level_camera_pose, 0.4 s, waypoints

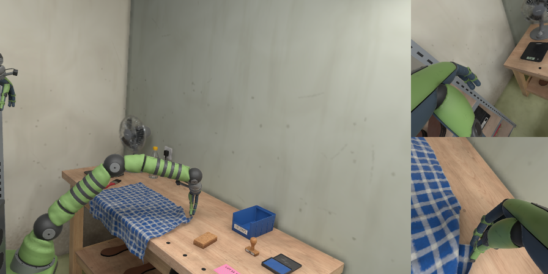R 4 774 1669, -2 100 -7, 21 7 97, 5, tips 15 28 147, 23 50 144, 6 47 144. L -936 308 1658, 0 100 0, 19 0 -98, 118, tips 15 27 141, 23 -110 144, 6 -110 144. Camera 816, 2 21 98, 100 -10 0
R501694667498600493521507597005t500500500i500500500m500500500 L266577664500600500519500402118t500500500i500500500m500500500

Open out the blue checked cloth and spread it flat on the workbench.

R501694667498600493521507597000t500507499i500495500m500497499
